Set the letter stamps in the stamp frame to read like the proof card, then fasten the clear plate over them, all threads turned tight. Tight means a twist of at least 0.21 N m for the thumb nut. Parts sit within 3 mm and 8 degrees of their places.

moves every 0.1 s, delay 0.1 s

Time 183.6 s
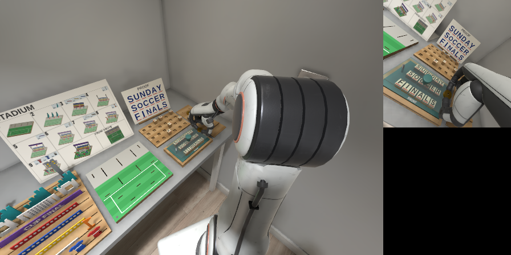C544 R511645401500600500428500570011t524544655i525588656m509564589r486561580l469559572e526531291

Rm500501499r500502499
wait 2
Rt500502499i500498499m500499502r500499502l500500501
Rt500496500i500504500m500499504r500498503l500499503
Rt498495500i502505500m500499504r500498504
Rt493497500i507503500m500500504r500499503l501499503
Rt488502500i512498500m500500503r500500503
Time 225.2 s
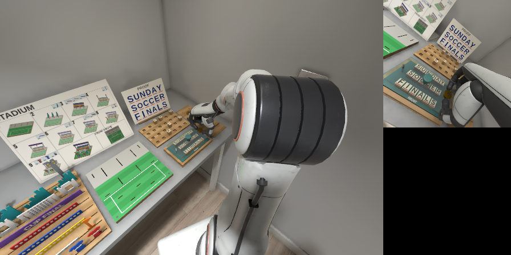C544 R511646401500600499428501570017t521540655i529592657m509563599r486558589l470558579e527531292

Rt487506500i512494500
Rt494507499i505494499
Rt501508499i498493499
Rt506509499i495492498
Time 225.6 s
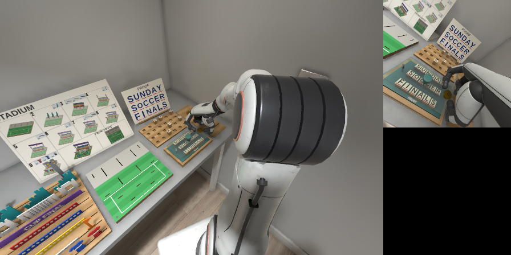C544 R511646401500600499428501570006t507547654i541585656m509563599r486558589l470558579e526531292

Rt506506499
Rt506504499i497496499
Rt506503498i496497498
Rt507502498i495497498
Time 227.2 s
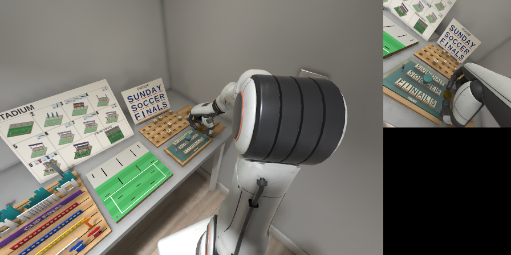C544 R511646401500600499428501570016t518540655i532592657m509563599r486558589l470558579e527531292

Rt491507500i507494500
Rt499507499i501493499
Rt504508498i496492498
Rt506508498i495492497
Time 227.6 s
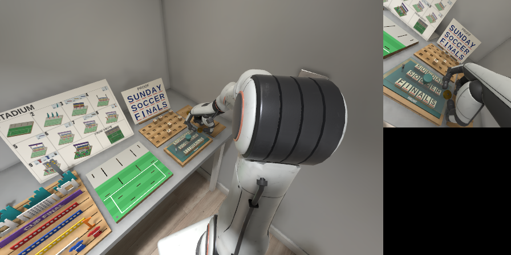C544 R511646401500600499428501570004t508548654i541583656m509563599r486558589l470558579e526531292

Rt505505499i496496498
Rt506503499
Rt507503499i496497499
Rt508502498i495498498
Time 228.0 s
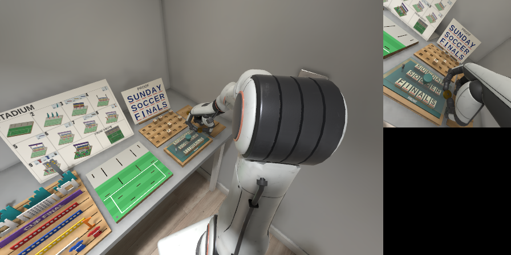C544 R511646401500600499428501570002t511549655i537582656m509563599r486558589l470558579e526531292

Rt509503498i494498498
Rt510503498i494497498
R500500499t509504498i494497498
Rt508505498i495496498
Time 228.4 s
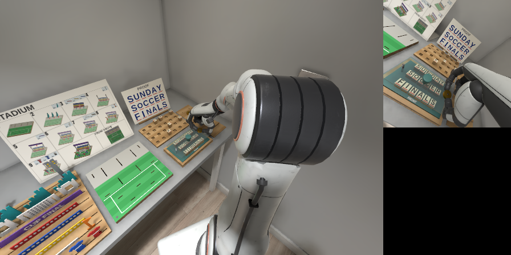C544 R511646401500600499428501570007t517546655i531586657m509563599r486558589l470558579e526531292

Rt507505498
Rt503498500i498502500
Rt501495500i499505500
Rt499495500i500505500
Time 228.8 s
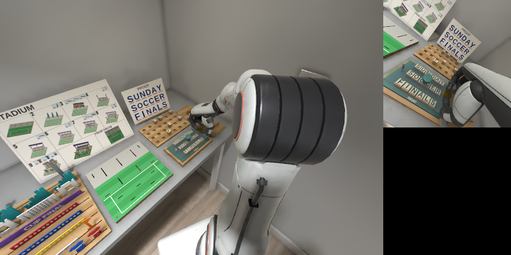C544 R511646401500600499428501570011t524543655i525588657m509563599r486558589l470558579e526531292

Rt494497500i505503500
Rt488501500i511499500
Rt486505500i514495500
Rt489507500i511493500
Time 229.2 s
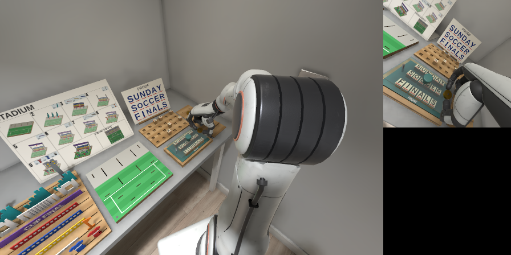C544 R511646401500600499428501570015t515540655i534591657m509563599r486558589l470558579e526531292

Rt496507499i504493499
Rt502508499i498493499
Rt506508499i495492498
Rt506505499
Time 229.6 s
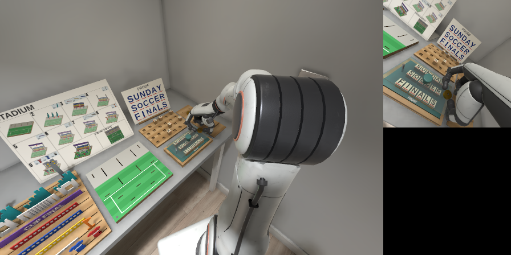C544 R511646401500600499428501570002t509549654i540582656m509563599r486558589l470558579e526531292

Rt506504499i497497498
Rt506503498i496497498
Rt508502498i495498498
Rt509502498i494498498
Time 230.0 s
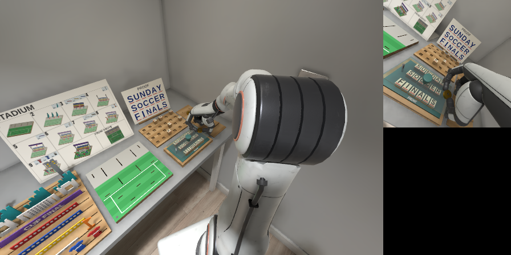C544 R511646401500600499428501570002t511549655i538582656m509563599r486558589l470558579e526531292

Rt509503498i493498498
Rt509504498i494497498
Rt509505498i495496498
Rt508505498i496495498
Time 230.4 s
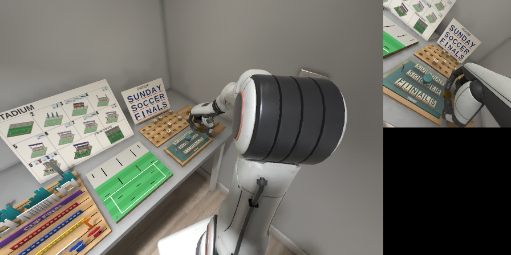C544 R511646401500600499428501570008t519545655i529587657m509563599r486558589l470558579e526531292

Rt504498500i497501500
Rt502496500i499504500
Rt500495500i500505500
Rt496497500i503504500
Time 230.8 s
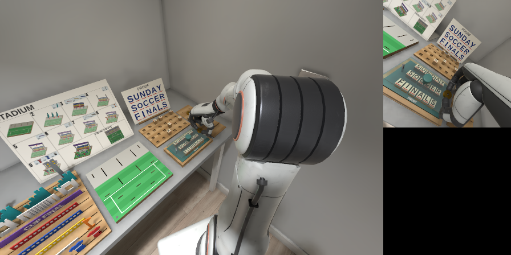C544 R511646401500600499428501570013t524542655i525590657m509563599r486558589l470558579e526531292

Rt490500500i509501500
Rt486504500i513496500
Rt487506500i513494500
Rt493506499i507494499
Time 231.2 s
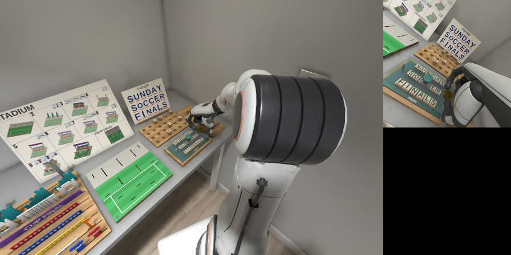C544 R511646401500600499428501570013t512542655i537590657m509563599r486558589l470558579e526531292

Rt500507499i500493499
Rt505509499i496492498
Rt506508499i495492498
Rt505504499i496496498
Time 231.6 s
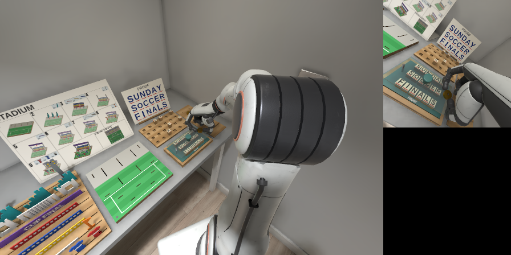C544 R511646401500600499428501570001t510550655i539581656m509563599r486558589l470558579e527531292

Rt506503498i496497498
Rt507502498i495498498
Rt508502498i495498498
Rt509503498i494498498
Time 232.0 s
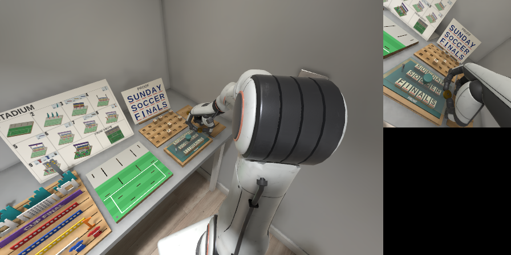C544 R511646401500600499428501570004t513548655i535584656m509563599r486558589l470558579e526531292

Rt509503498i494497498
Rt509504498i494496498
Rt509505498
Ri498495498
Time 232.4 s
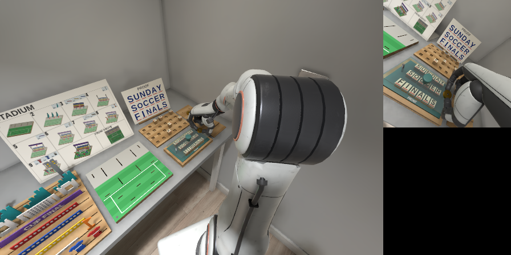C544 R511646401500600499428501570009t521545655i527587657m509563599r486558589l470558579e527531292

Rt503497500i499503500
Rt500495500i499506500
Rt498495500i501505500
Rt493498500i506502500
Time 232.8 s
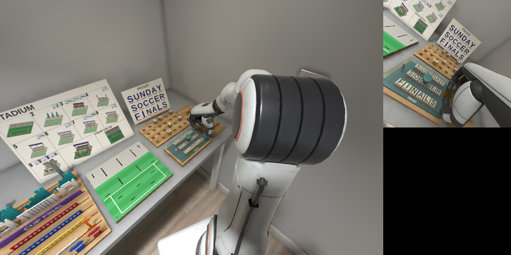C544 R511646401500600499428501570015t524541655i525591657m509563599r486558589l470558579e526531292

Rt488502500i512498500
Rt486506500i514494500
Rt490507499i509494499
Rt497507499i502493499
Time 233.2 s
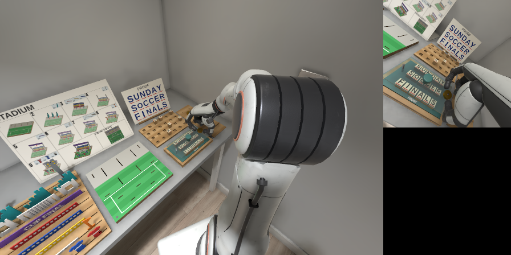C544 R511646401500600499428501570011t510543655i540588657m509563599r486558589l470558579e526531292

Rt503508499i497493498
Rt505508499i495492498
Rt506505499
Ri497497499
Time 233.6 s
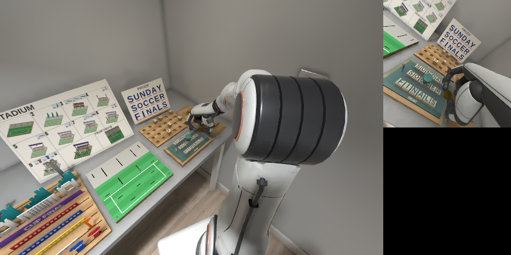C544 R511646401500600499428501570001t509550654i539581655m509563599r486558589l470558579e526531292

Rt507503498i496497498
Rt508502498i495498498
Rt509502498i494498498
Rt510503498i494498498
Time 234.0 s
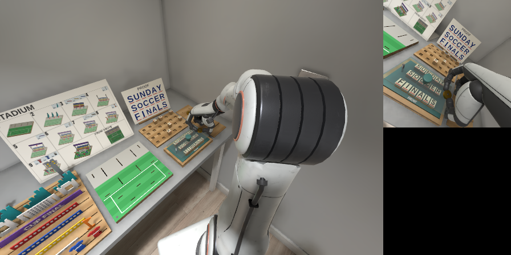C544 R511646401500600499428501570005t514547655i535584656m509563599r486558589l470558579e526531292

Rt509504498i494497498
Rt509505498i495496498
Ri496495498
Rt503498500i497502500
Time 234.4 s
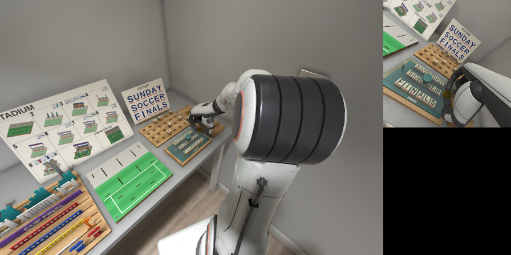C544 R511646401500600499428501570009t521545655i528587656m509563599r486558589l470558579e526531292

Rt501495500i499505500
Ri501505500
Rt496497500i505503500
Rt490501500i510499500
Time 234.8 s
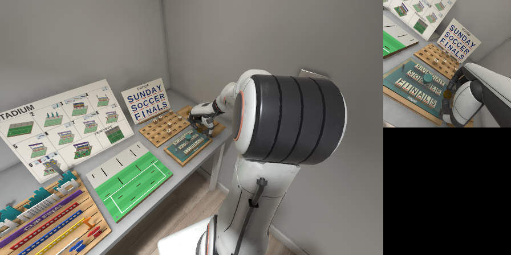C544 R511646401500600499428501570016t524540655i526592656m509563599r486558589l470558579e526531292

Rt486504500i514496500
Rt487506500i512494500
Rt494507499i505494499
Rt501508499i498493499
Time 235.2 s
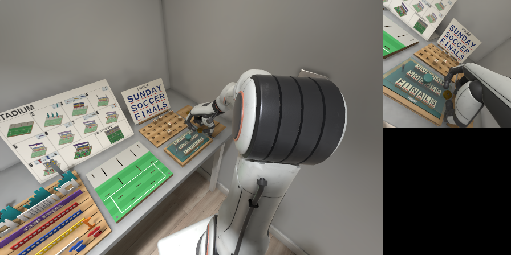C544 R511646401500600499428501570009t508545655i542587657m509563599r486558589l470558579e526531292

Rt506509498i495492498
Rt506506499
Rt506504499i497496498
Rt506503499i496497498
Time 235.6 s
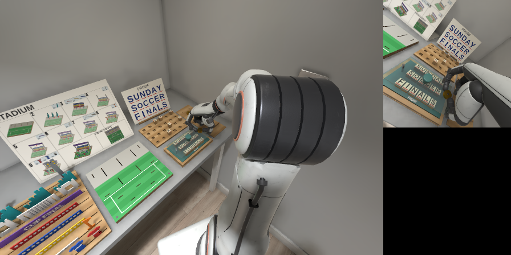C544 R511646401500600499428501570001t510550654i539582656m509563599r486558589l470558579e526531292

Rt507502498i495497498
Rt508502498i494498498
Rt509503498i494498498
Rt510503498i494497498
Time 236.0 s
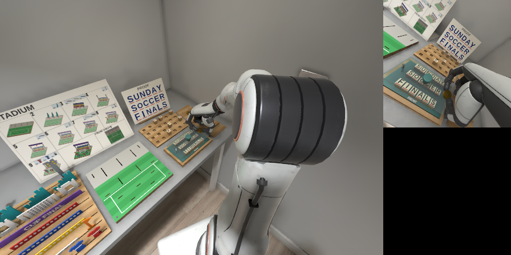C544 R511646401500600499428501570006t515547655i533585656m509563599r486558589l470558579e526531292

Rt510504498i495496498
R500500499t508505498i496495498
Rt504499500i497501500
Rt502497500i499504500
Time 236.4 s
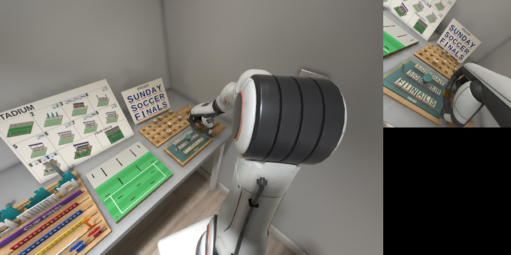C544 R511646401500600499428501570009t523544655i526587656m509563599r486558589l470558579e526531292

Rt501495500i500506500
Rt498496500i502504500
Rt492499500i508501500
Rt486503500i512497500
